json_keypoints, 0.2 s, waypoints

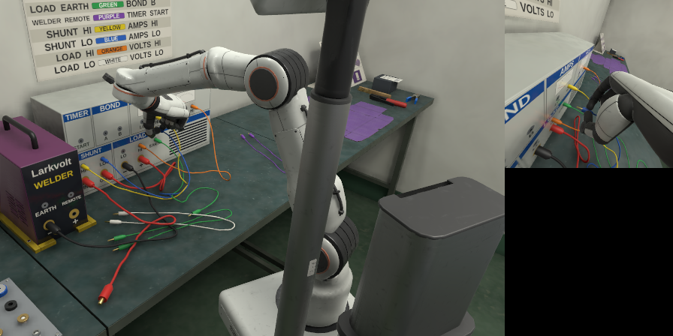R 705 159 175, 35 -2 -94, 41 -90 17, 0, tips 25 52 154, 27 77 156, 10 65 89, -14 61 79, -32 59 71. Base. Camera -440 486 717, 75 -44 -49, -47 -88 8
{"arm": {"points": [663.1, 160.6, 287.6, 701.3, 167.7, 173.6, 709.5, 149.8, 177.0], "thumb": [25.3, 52.4, 154.0], "index": [26.6, 77.4, 156.2], "middle": [9.5, 64.6, 88.7], "ring": [-14.2, 61.2, 78.8], "little": [-31.5, 59.5, 71.5]}, "base": [0.0, 0.0, 0.000]}

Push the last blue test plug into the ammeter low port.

{"arm": {"points": [687.8, 170.0, 287.5, 725.2, 177.3, 173.2, 733.3, 159.2, 176.5], "thumb": [27.3, 66.4, 147.0], "index": [28.6, 64.4, 148.2], "middle": [9.6, 64.5, 88.8], "ring": [-14.3, 61.3, 78.7], "little": [-30.9, 59.5, 71.6]}}
